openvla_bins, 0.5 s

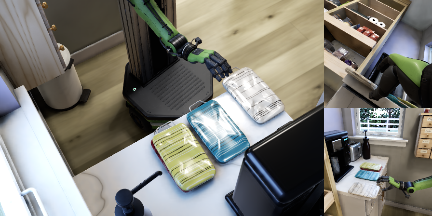R 217 -118 1470, 63 78 -1, 26 -22 -94, 69, tips 15 5 125, 21 90 126, 4 88 125, -12 87 121. Camera 2149, -5 -52 -85

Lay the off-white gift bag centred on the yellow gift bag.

141 140 131 127 131 126 131 128 133 128 128 122 128 128 121 128 128 123 128
